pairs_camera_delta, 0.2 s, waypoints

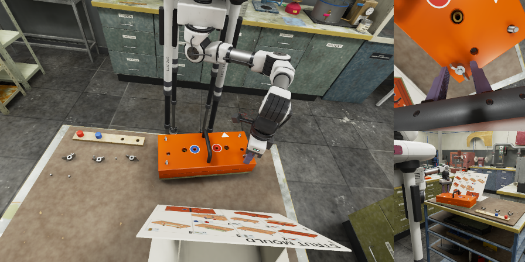R 178 84 675, -11 65 76, 34 -69 64, 38. Base. Camera 649, 10 -64 -76

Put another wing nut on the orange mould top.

position x=+1 y=-3 z=-3 rotation rx=+0.0 ry=+0.0 rz=+0.1 | base forward=+0 left=+0 turn_left=+0.0
